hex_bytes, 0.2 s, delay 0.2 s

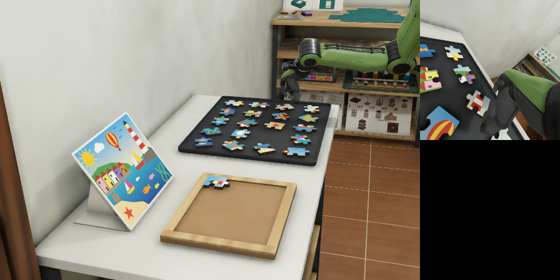R 259 589 1658, 0 100 2, -27 -2 96, 31, tips 16 15 108, 16 79 108, 6 43 74, -10 40 66. Base. Camera 623, -1 40 91, 100 3 0

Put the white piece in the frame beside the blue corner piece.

80680585481880C812A82800800800800800800800800800800800800800800800
